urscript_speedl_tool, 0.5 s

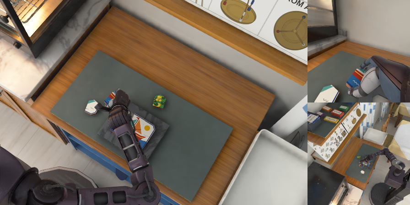R -129 1320 536, -47 84 27, 49 -1 87, 34, tips 13 8 105, 13 72 106, 6 37 55, -8 33 50, -18 33 44. Base. Camera 1402, 2 93 37, 100 -3 0

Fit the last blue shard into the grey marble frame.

speedl(in_tool([-0.157, -0.132, -0.075, 0.23, 0.00, -0.36]), a=5)
rq_move(193)
set_thumb([0.000, 0.000, 0.000])
set_index([0.000, 0.000, 0.000])
set_middle([0.000, 0.001, -0.003])
set_ring([0.000, 0.002, -0.002])
set_little([-0.001, 0.002, -0.002])
set_base([0.000, 0.000, 0.000])
